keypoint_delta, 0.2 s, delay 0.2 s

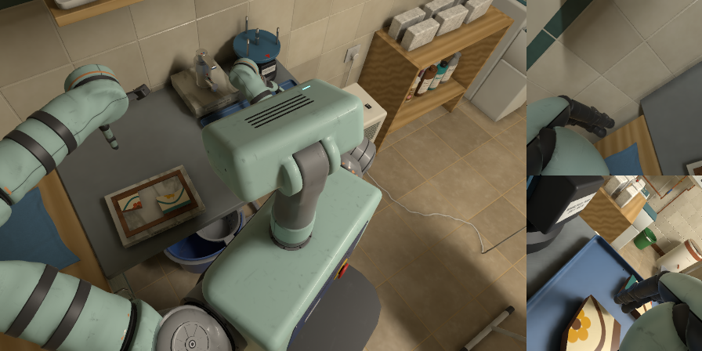R 63 977 911, 1 100 1, 88 -1 48, 81, tips 13 -10 103, 18 89 104, 4 89 106. L -297 618 481, 0 100 0, 80 0 -60, 81, tips 13 10 103, 18 -89 104, 3 -90 105. Base. Camera 1016, 4 84 53, 100 -5 0

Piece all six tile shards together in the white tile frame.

R503515500503501500502499500t500500500i500500500m500499500 L500500500501500500501500500 B500500500
